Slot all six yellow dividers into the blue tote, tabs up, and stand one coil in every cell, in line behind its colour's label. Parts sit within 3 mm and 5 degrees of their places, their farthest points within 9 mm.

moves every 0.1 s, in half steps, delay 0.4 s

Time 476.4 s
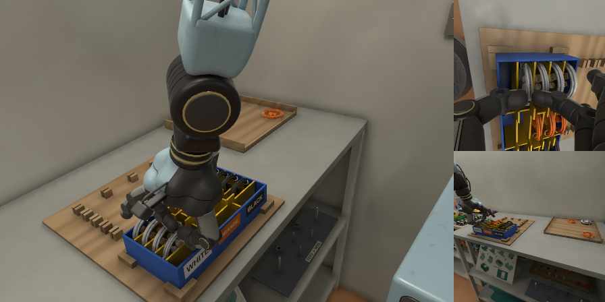C529 R468599352476595518423470557004t500486656i530594676m500513662r470594676e530428320

Rt500498500
Rm500502501
Rt500497500m500502501
Rt500498500m500503501
Rt500499500i500504498m500502500r500504498
R501494498t500500501i500516492m500501499r500515492
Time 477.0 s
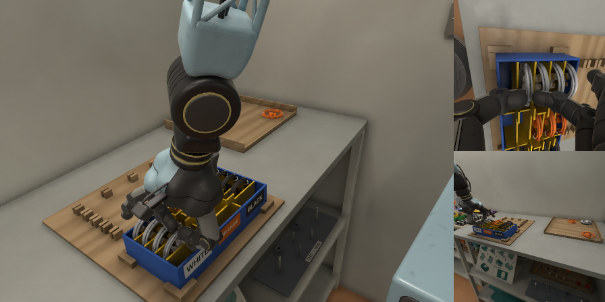C529 R468599352476595518423470557006t500485656i530594676m500514661r470594676e529428320

R503484499t500500501i500517491m500500499r500517491
R506470509i500516490m500499499r500520488
R513460526501500496500t500498501i500514490m500501499r500517488
R524462556500500493500i500513490r500512491
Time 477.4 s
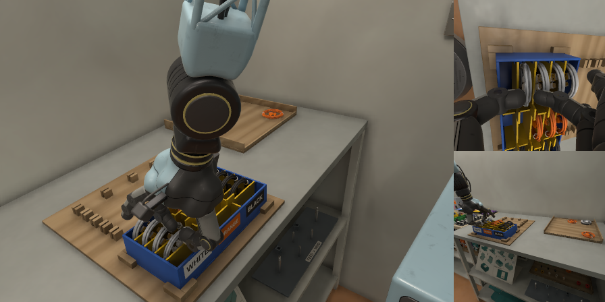C529 R468599352476595517423470557010t500483656i530596676m500517662r470596675e530428320

R532468583500502490500i500510492r500507494e536484550
R540482603500502490500e524492543
R544492608501502491500r500502498e511498540
R547498611503502492500e505504542
